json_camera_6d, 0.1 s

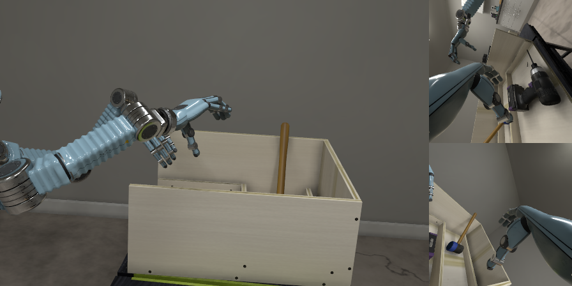R -18 -26 1439, 46 72 52, 45 -70 56, 108, tips 16 23 126, 25 156 127, 6 155 128, -11 156 123, -28 155 104. L -168 45 1779, 51 78 36, -32 -22 92, 104, tips 16 -29 126, 25 -149 127, 6 -150 127, -11 -150 122, -28 -152 106. Camera 766, 6 -96 -28
{"right": {"position": [-0.018, -0.026, 1.439], "rotation": [-0.765, 0.023, 0.644, 0.449, -0.698, 0.558], "gripper": 0.108, "thumb": [0.016, 0.023, 0.126], "index": [0.025, 0.156, 0.127], "middle": [0.006, 0.155, 0.128], "ring": [-0.011, 0.156, 0.123], "little": [-0.028, 0.155, 0.104]}, "left": {"position": [-0.168, 0.045, 1.779], "rotation": [-0.803, 0.581, -0.134, -0.315, -0.224, 0.922], "gripper": 0.104, "thumb": [0.016, -0.029, 0.126], "index": [0.025, -0.149, 0.127], "middle": [0.006, -0.150, 0.127], "ring": [-0.011, -0.150, 0.122], "little": [-0.028, -0.152, 0.106]}}

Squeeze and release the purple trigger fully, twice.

{"right": {"position": [-0.017, -0.026, 1.438], "rotation": [-0.764, 0.023, 0.645, 0.450, -0.698, 0.557], "gripper": 0.108, "thumb": [0.016, 0.022, 0.126], "index": [0.025, 0.156, 0.127], "middle": [0.006, 0.156, 0.128], "ring": [-0.011, 0.156, 0.123], "little": [-0.028, 0.156, 0.104]}, "left": {"position": [-0.170, 0.040, 1.780], "rotation": [-0.796, 0.590, -0.136, -0.322, -0.221, 0.921], "gripper": 0.104, "thumb": [0.016, -0.028, 0.127], "index": [0.025, -0.149, 0.127], "middle": [0.006, -0.150, 0.127], "ring": [-0.011, -0.150, 0.122], "little": [-0.027, -0.153, 0.106]}}
